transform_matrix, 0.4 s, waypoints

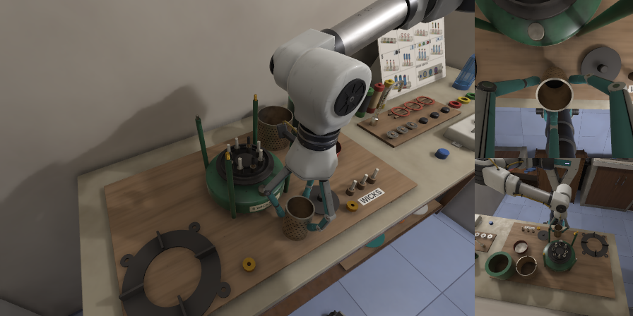R 377 38 885, 0 0 -100, -48 -88 0, 59, tips 0 -35 199, 32 18 199, -31 18 199. Camera 182 271 1322, 65 -32 -69, -48 -88 -5
matrix: 0.875 -0.484 -0.002 0.377 -0.484 -0.875 0.001 0.038 -0.002 0.000 -1.000 0.885; gripper: 0.059; thumb: 0.000 -0.035 0.199; index: 0.032 0.018 0.199; middle: -0.031 0.018 0.199

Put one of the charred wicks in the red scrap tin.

matrix: 0.867 -0.498 -0.002 0.377 -0.498 -0.867 0.003 0.038 -0.003 -0.002 -1.000 0.931; gripper: 0.070; thumb: 0.000 -0.042 0.200; index: 0.036 0.021 0.199; middle: -0.036 0.021 0.199
